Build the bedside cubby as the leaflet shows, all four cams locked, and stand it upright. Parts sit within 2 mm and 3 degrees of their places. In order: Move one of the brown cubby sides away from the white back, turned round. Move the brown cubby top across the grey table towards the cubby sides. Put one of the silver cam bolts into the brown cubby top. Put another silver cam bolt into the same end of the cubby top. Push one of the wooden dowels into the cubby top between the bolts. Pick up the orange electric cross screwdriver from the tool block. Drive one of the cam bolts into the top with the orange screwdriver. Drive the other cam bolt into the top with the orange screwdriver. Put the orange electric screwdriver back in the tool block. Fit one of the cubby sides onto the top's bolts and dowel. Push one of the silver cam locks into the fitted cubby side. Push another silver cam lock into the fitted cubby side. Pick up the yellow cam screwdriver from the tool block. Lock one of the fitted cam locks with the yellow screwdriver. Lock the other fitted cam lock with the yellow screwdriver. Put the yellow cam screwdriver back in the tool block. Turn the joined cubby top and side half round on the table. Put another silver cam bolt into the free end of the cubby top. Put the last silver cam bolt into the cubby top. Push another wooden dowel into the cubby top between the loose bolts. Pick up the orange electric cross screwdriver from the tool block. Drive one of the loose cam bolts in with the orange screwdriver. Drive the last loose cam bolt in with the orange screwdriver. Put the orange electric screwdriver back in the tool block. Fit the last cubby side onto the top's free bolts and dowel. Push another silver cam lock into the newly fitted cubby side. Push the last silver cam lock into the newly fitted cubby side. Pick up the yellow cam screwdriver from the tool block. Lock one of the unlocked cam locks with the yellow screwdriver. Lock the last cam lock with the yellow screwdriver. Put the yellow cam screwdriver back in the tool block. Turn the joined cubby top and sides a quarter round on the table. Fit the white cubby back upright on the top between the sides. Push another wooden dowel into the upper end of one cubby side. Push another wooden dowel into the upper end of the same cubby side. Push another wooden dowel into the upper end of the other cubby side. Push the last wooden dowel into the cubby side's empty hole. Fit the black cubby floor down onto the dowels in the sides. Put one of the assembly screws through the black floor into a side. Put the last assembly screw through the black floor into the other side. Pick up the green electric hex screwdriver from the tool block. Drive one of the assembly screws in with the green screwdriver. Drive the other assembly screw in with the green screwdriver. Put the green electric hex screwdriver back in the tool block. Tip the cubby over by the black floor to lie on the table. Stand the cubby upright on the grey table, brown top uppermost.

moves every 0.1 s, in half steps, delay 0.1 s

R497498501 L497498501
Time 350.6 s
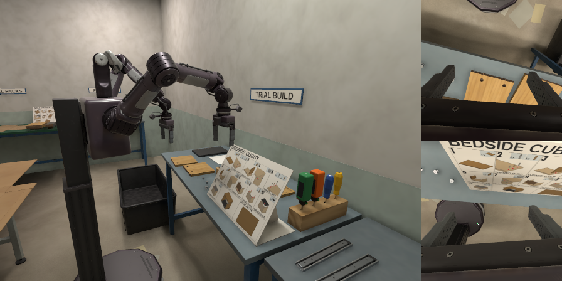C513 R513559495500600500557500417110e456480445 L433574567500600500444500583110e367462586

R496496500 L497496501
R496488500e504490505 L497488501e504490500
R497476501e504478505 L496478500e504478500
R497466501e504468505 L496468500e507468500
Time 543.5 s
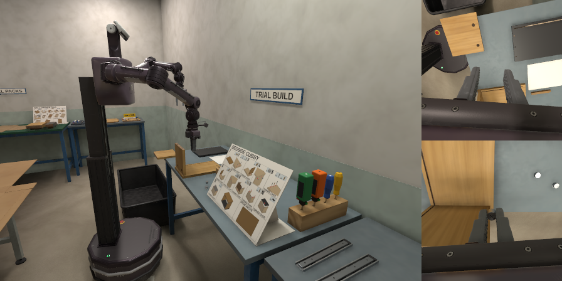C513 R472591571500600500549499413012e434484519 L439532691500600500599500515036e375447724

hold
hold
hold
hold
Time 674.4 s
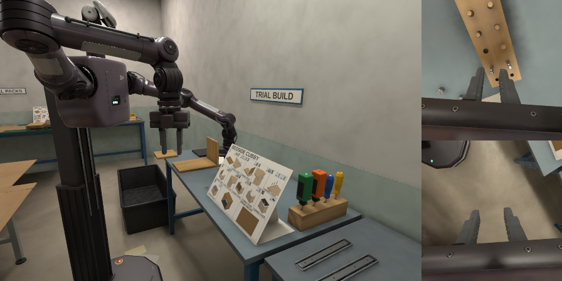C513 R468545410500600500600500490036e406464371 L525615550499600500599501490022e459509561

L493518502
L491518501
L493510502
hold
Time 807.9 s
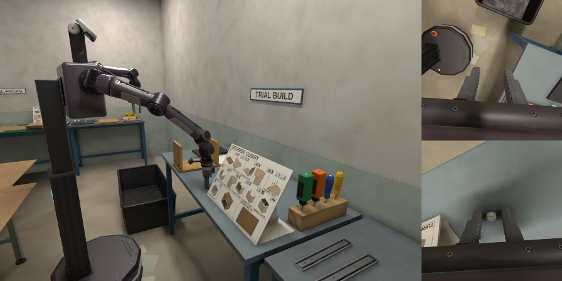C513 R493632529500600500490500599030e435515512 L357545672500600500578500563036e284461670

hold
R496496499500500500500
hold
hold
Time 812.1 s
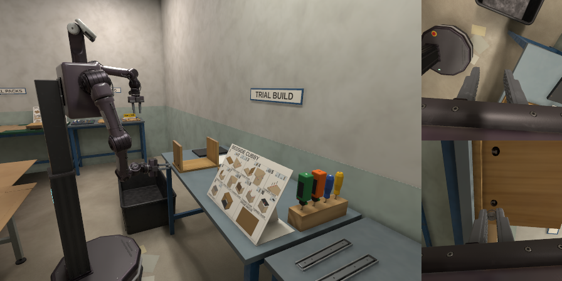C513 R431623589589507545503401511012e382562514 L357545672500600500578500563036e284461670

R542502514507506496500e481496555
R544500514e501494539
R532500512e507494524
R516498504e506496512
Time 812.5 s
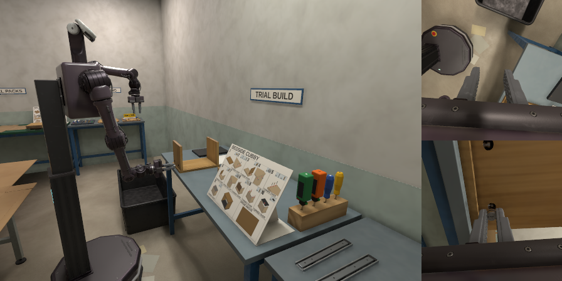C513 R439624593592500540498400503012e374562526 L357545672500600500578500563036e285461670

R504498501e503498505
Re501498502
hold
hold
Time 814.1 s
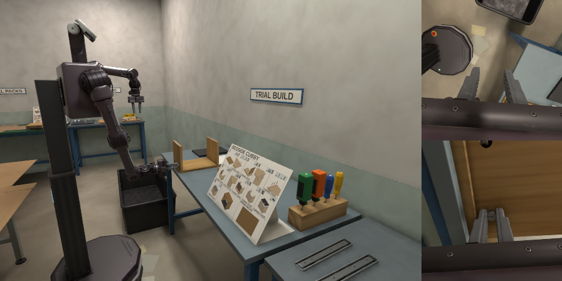C513 R444624595592500540500400502012e376562528 L357545672500600500578500563036e284461670

R502498499
hold
hold
R500498498500500500513
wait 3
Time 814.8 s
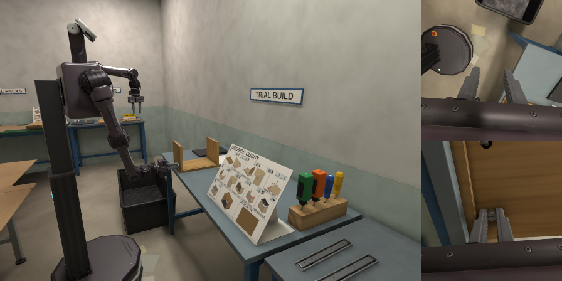C513 R444624595592500540499400502012e376562529 L357545672500600500578500563036e284461670

hold
hold
R495498495
R488498491
R486500491
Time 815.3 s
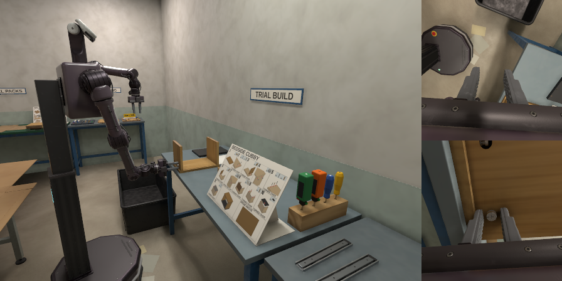C513 R444623594592500540500400502025e376562527 L357545672500600500578500563036e284461670

hold
hold
hold
R500498498502500500475
hold
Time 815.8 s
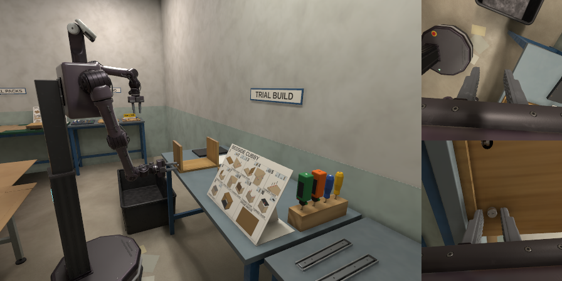C513 R442624594592500540500400502025e375562527 L357545672500600500578500563036e284461670

R499496498500500500500
hold
hold
hold
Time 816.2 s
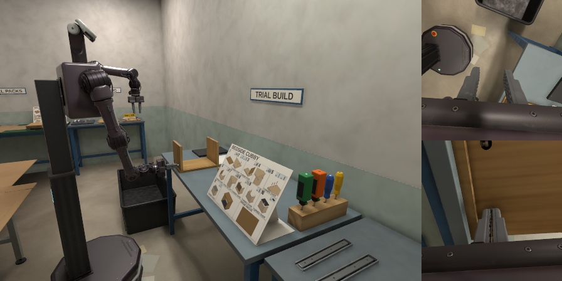C513 R442623594592500540500400501000e376562527 L357545672500600500578500563036e284461670

R502500499
R506498499
R506498499
R508498500
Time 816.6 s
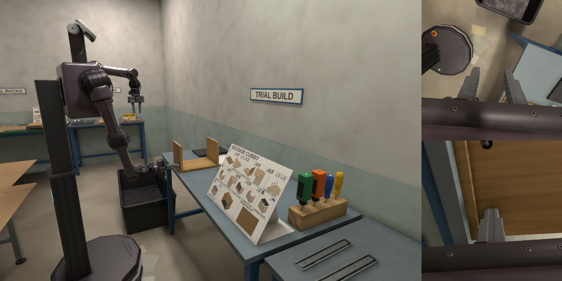C513 R443624594592500540500400501000e376562527 L357545672500600500578500563036e284461670

R508498500
R508498500
R506498501
hold
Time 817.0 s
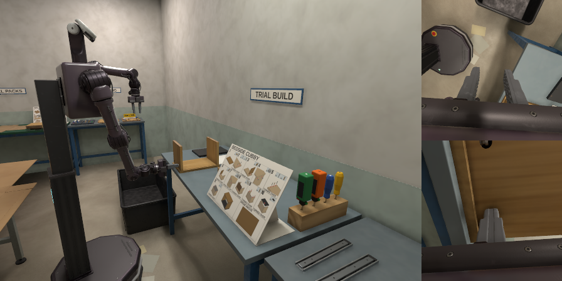C513 R444624595592500540500400501000e376562528 L357545672500600500578500563036e284461670

hold
R502498499
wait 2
R486498491500500500530
R467498482
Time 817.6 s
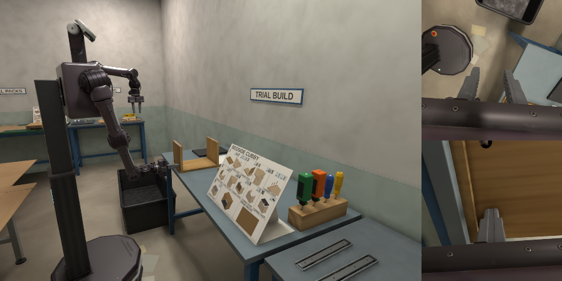C513 R444623595592500540500400501000e376562528 L357545672500600500578500563036e285461670

R456500477
R457498480
R474498488
hold
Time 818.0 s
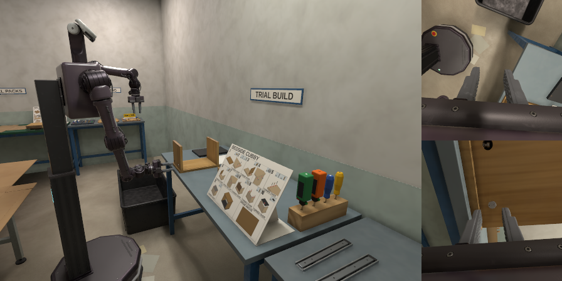C513 R436624591592500540500400501030e374563523 L357545672500600500578500563036e284461670

R500498498
R500498498
hold
hold
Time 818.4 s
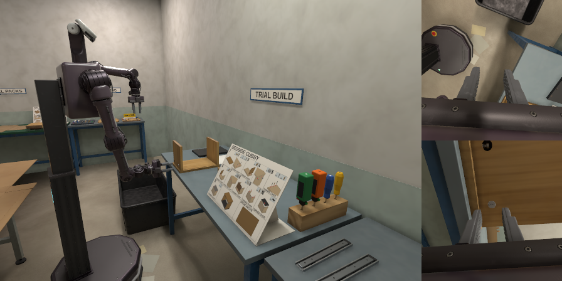C513 R436624591592500540500400502030e374563523 L357545672500600500578500563036e285461670

hold
hold
B500499499
B501492492
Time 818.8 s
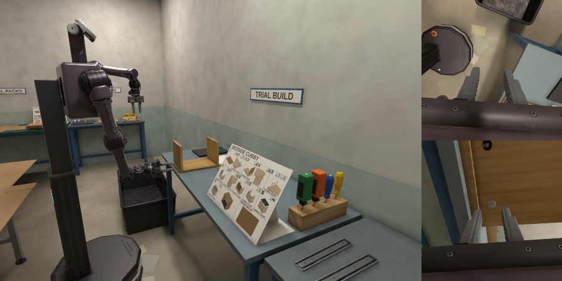C513 R435623591592500540500400502030e374563522 L357545672500600500578500563036e284461670

B503480477
B505466461
B506454448
B506445440
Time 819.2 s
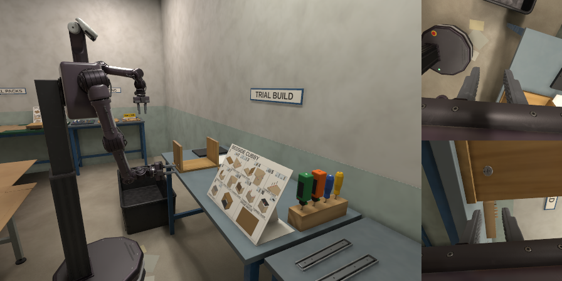C513 R446623574595500532500400502030e378563513 L374545661501600500583499556036e299461666

B506441435
B506442435
B506447439
B505455447
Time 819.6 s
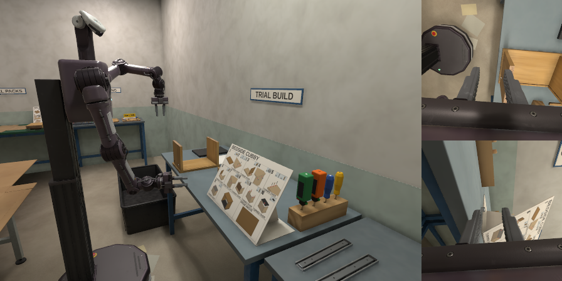C513 R468624527599501513500400501030e388563483 L415545626500600500592500538036e340461648

B504465459
B503477474
B502490488
B504493490
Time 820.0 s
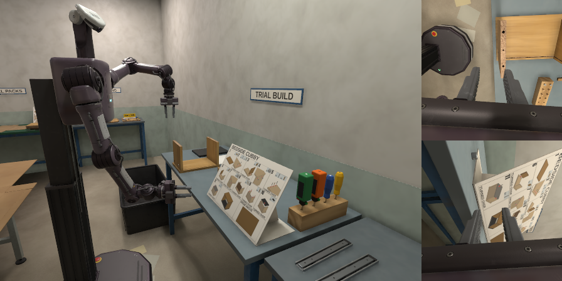C513 R474624500600501502500400501030e390563462 L433544605500600501596500528036e364461633

B510484478
B517471461
B523459447
B526451438
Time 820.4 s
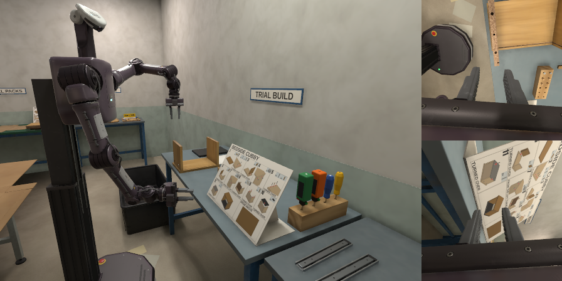C513 R479623485600500493500400502030e393563454 L447545594501600499598499520036e379461625

B528447433
B527448433
B525452439
B521460448
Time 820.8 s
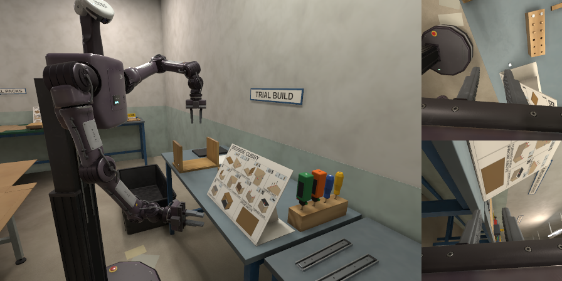C513 R491624436596501473501400501030e399563426 L482545548500600500600500499036e419461597

B516470460
B510482474
hold
hold
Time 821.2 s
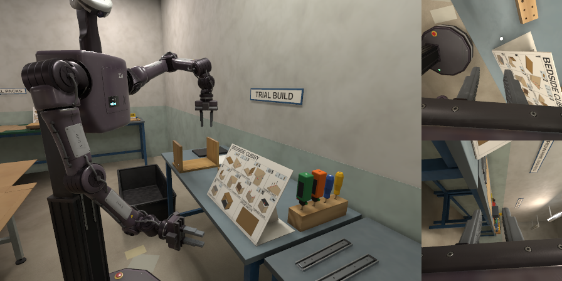C513 R491624411593501463501400501030e399563409 L494545524500600501599500489036e440461576

hold
hold
hold
hold
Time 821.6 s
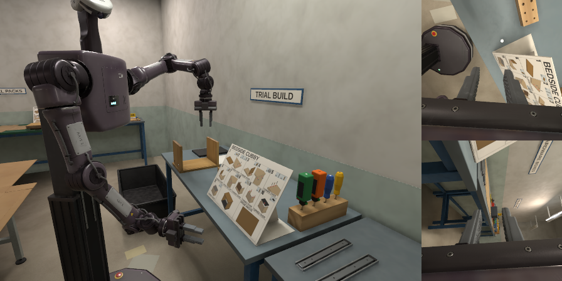C513 R491623415593500464501400502030e399563409 L493545528500600499599499489036e440461577

hold
hold
hold
hold
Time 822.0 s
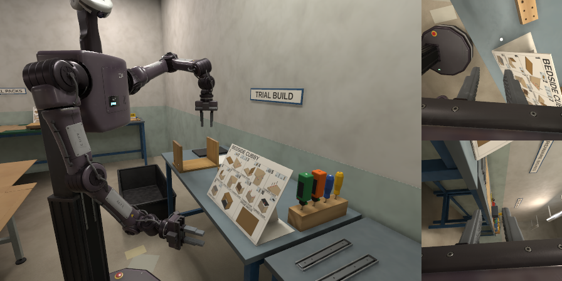C513 R492624413593500463501400501030e399563409 L494545526500600500599500489036e441461576

L499520498497494499494
L504548495494488499500
L507574496491482496500
L508592497486476497500
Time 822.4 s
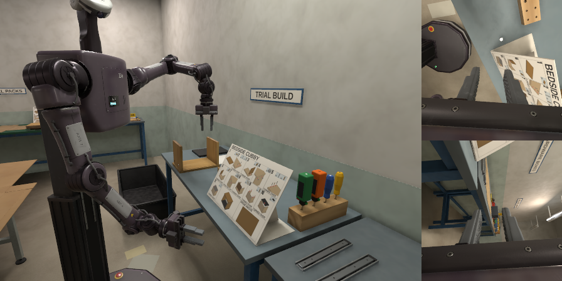C513 R491623413593500463501400501030e399563409 L494552526501600497600499495036e441464577

R499498498 L508602497485474495500e503560517
L509602499485474495500e500572519
L508600497485474495500
L510602496485474495500
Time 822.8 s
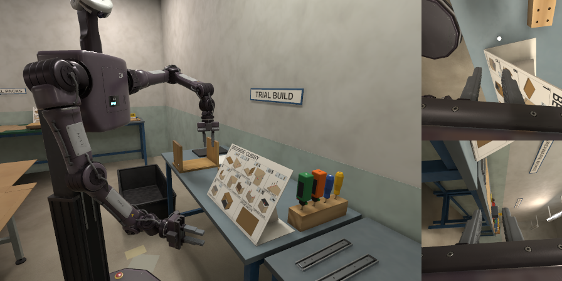C513 R492623413593500463501400501030e399563409 L497575526505599487599497515030e442477581

L511602495485474495500e506554501
L511602498485474495500
L509600499487474494500
L511600498487474494500
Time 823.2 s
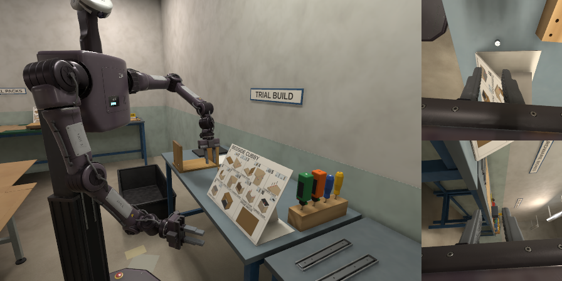C513 R492624413593500463501400501030e399563409 L499598526511597478594497535030e443489581

L511600498485474495500
L511598498485474495500
L508578497488480496500
L505554497491486496500e514532482
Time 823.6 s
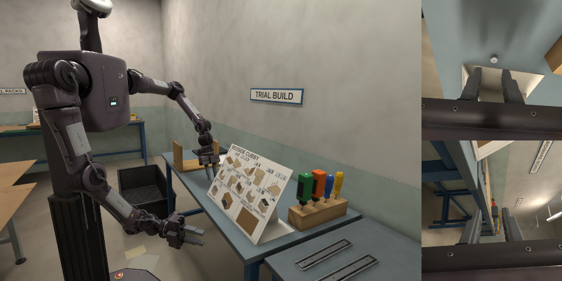C513 R492624413593500463501400501030e399563409 L502620526518594471585500552030e445500578

L503526498
L501506497499498498500
hold
hold
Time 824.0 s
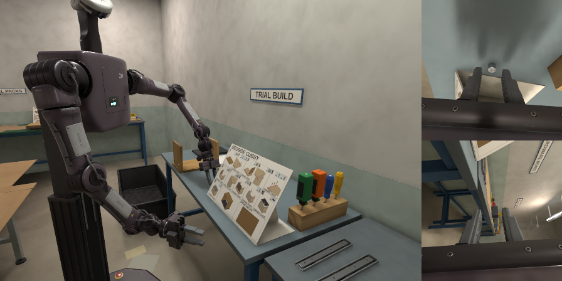C513 R492624413593500463501400501030e399563409 L503626526521593469583500556030e447504576

hold
hold
L498498497
L500496496
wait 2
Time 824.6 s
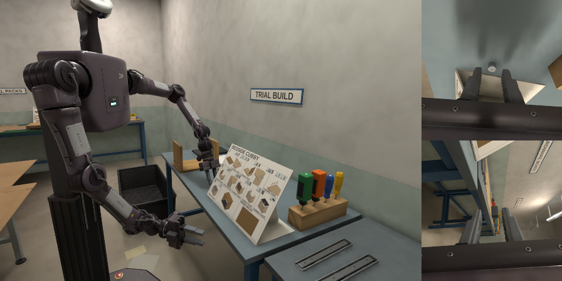C513 R492623413593500463501400501030e399563409 L503625525521593469583500556030e447504576

hold
L500508496
L502520492
L504524488
L504522488
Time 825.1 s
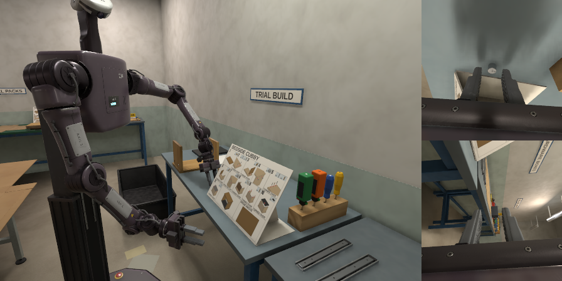C513 R491623413593500463501400501030e399563409 L503628525521593469583500556030e448506575

L504520491
L502520492
L501512494
hold
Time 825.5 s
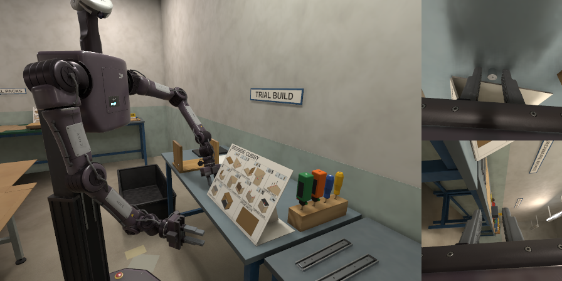C513 R491623413593500463501400501030e399563409 L505633523521593469583500556030e450509571

hold
L501504497501498502470
hold
hold
